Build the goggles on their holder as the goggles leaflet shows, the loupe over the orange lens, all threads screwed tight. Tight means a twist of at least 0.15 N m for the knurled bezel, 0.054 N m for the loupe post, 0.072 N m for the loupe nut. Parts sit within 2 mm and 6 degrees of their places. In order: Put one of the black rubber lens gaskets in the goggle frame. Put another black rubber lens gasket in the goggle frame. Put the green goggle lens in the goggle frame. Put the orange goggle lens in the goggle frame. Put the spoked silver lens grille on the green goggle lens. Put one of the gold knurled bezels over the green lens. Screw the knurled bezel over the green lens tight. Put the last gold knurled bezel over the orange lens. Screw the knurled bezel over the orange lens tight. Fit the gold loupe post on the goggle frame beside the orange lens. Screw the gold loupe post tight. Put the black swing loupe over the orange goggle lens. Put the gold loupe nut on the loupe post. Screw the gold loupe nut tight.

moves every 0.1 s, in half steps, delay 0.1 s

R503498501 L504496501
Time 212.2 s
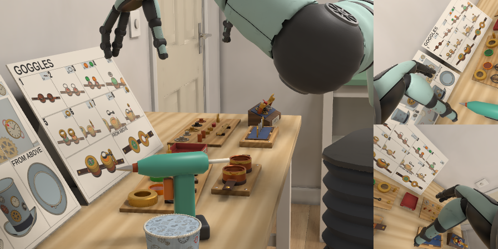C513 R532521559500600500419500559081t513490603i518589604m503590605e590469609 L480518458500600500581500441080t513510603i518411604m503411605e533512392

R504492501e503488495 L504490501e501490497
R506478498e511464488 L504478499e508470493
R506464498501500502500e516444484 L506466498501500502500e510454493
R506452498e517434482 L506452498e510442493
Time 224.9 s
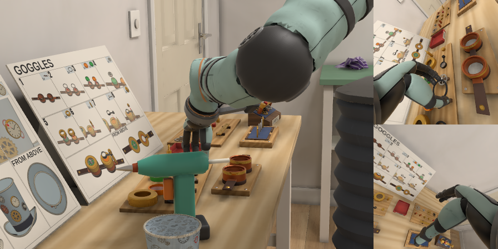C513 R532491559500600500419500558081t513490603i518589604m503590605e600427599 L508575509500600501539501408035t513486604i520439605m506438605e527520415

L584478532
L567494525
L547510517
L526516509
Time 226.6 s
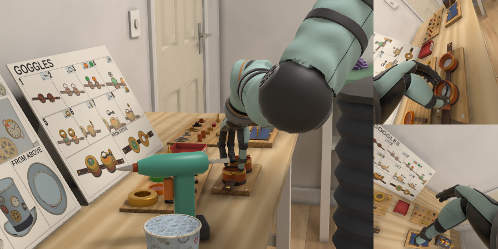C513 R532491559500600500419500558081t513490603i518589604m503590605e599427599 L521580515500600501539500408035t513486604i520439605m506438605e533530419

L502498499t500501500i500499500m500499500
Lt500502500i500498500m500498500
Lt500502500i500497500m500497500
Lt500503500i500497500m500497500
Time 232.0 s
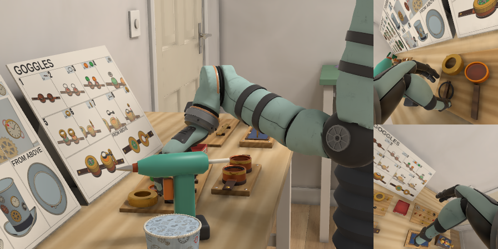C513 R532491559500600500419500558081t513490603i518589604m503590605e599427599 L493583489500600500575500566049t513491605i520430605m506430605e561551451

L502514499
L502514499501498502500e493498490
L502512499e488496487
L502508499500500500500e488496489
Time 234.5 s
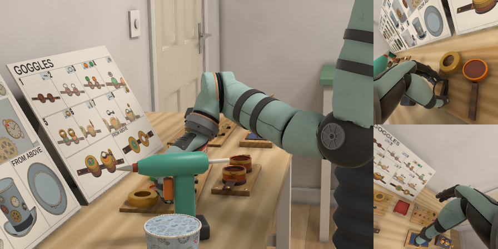C513 R532491559500600500419500558081t513490603i518589604m503590605e599427599 L493585489500600500575500567035t513485604i520437605m505437605e559551448

hold
hold
hold
L514478519500510500500
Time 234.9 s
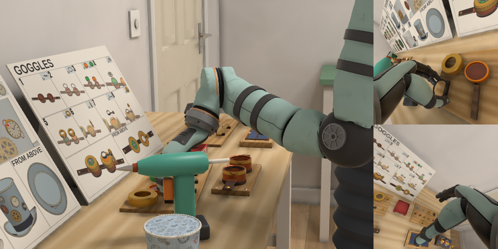C513 R532491559500600500419500558081t513490603i518589604m503590605e599427599 L493584489500600500575500567035t513485604i520437605m505437605e559551449

L531460538500520500500
L545464557500524500500e510504520
L556478572500526500500e510504524
L560484578500528500500e513502527
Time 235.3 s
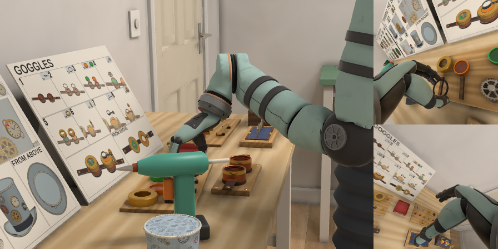C513 R532491559500600500419500558081t513490603i518589604m503590605e599427599 L500578499500600500584500555035t513485604i520437605m505437606e561551451

L562484577500530500500e513502527
L563484574500528500500e512500530
L563486573500526500500e513500534
L563490574502524499500e512498538
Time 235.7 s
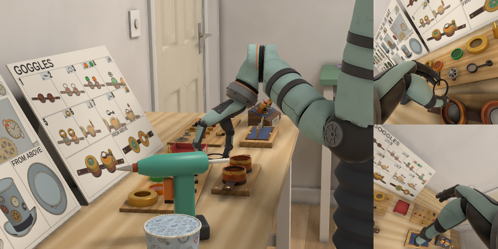C513 R532491559500600500419500558081t513490603i518589604m503590605e599427599 L513575517499600500594501535035t513485604i520437605m505437606e564552458

L562496571501520497500e509498537
L549508556499518498500
L535518539500516500500
L519518519502510499500
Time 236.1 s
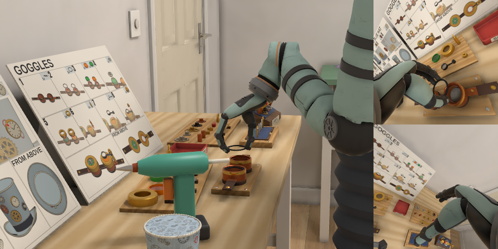C513 R532491559500600500419500558081t513490603i518589604m503590605e599427599 L525576531499600499598501520035t513485604i520437605m505437606e566551465

L505514503
L499508496
hold
L502498499
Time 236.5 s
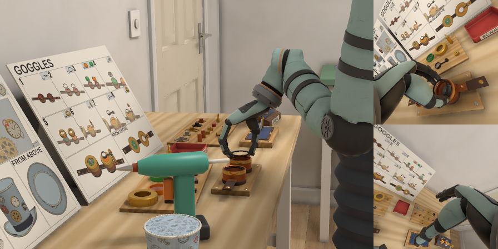C513 R532491559500600500419500558081t513490603i518589604m503590605e599427599 L526579532500600500598500518035t513485604i520437605m505437606e565551465

hold
hold
L502500499
L502504499t500497500
Lt500499500i500501500m500501500
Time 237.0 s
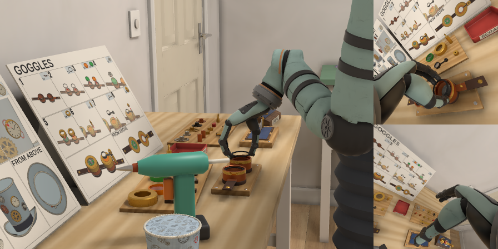C513 R532491559500600500419500558081t513490603i518589604m503590605e599427599 L526579533500600500598500518035t513485604i520437605m505437605e565551465

Lt500501500i500499500m500499500
Lt500501500i500498500m500498500
Lt500502500i500497500m500497500
Lt500502500i500497500m500496501
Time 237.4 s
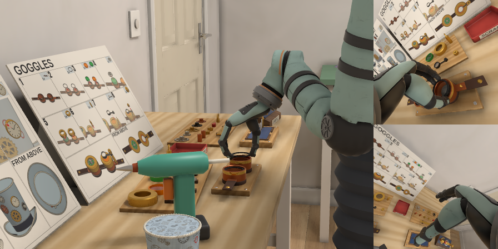C513 R532491559500600500419500558081t513490603i518589604m503590605e599427599 L526580533500600500598500518038t513487605i520435605m505437605e565551465

Lt500503500i500497500m500495501
Lt500502500
Lt500501500
hold
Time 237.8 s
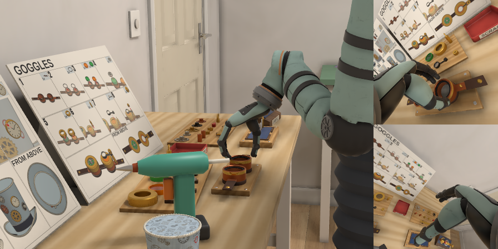C513 R532491559500600500419500558081t513490603i518589604m503590605e599427599 L526580533500600500598500518044t512489605i520432605m505432606e565551465

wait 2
L501490497m500500499
L501480497
L502474499
L499474498500502500500t500502500i500498500m500498500
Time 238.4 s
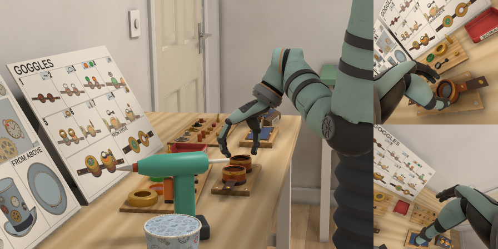C513 R532491559500600500419500558081t513490603i518589604m503590605e599427599 L526578532500600500598500518044t512489604i520432605m505432605e565551465

L489470497500514500500
L476470497500526500500e452496480
L462480493500532500500
L451494490500534500500
